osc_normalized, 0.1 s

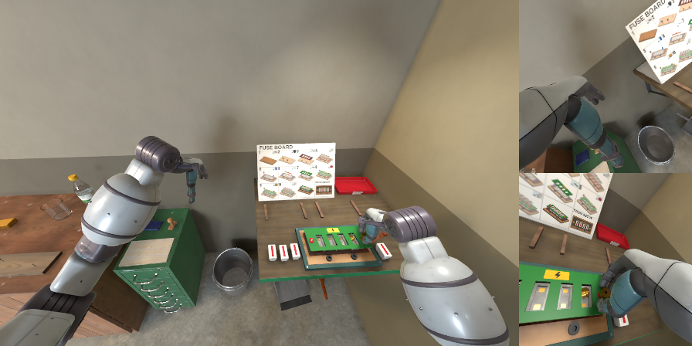R 564 -378 79, 0 0 -100, 94 -33 0, 26, tips 21 35 153, 34 81 155, 9 81 154. L 649 298 210, 0 0 -100, -100 0 0, 119, tips 21 13 152, 30 -130 154, 6 -130 154. Base. Camera 140 7 683, 79 6 -61, 8 -100 0

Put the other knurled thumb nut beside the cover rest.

[0.003, -0.002, 0.001, 0.000, 0.000, 0.000, 0.62, -0.001, 0.019, 0.001, 0.000, -0.019, 0.000, 0.000, -0.016, 0.000, 0.000, 0.000, 0.000, 0.000, 0.000, 0.000, -1.00, 0.000, 0.000, 0.000, 0.000, 0.000, 0.000, 0.000, 0.000, 0.000, 0.000, 0.000, 0.000]
